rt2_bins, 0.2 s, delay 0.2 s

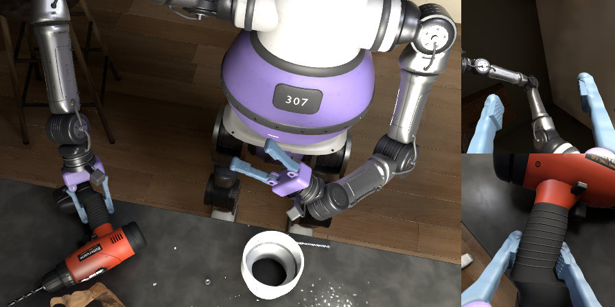R 502 -412 29, 46 31 -83, 59 -80 3, 42. L 422 -80 249, -3 -84 54, 6 54 84, 100. Camera 987 -73 1104, -55 -5 -83, -18 98 6

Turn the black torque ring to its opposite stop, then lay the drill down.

0 128 128 128 128 128 128 253 129 127 128 128 128 128 1
